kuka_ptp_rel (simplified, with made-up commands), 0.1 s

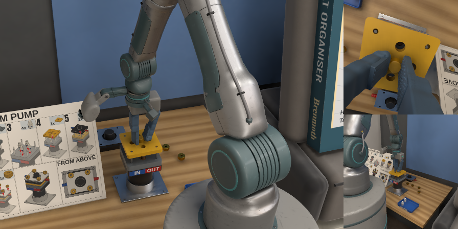R joints -17 34 122 0 23 14, 460 133 192, 0 0 -100, -7 100 0, 17. Torso joints 378. Base. Camera -619 366 1086, 77 -24 -59, -26 -96 5

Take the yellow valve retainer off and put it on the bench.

PTP_REL {A1 0.15, A2 -0.82, A3 0.04, A4 0.01, A5 0.79, A6 -0.17}
GRIP(10.7)
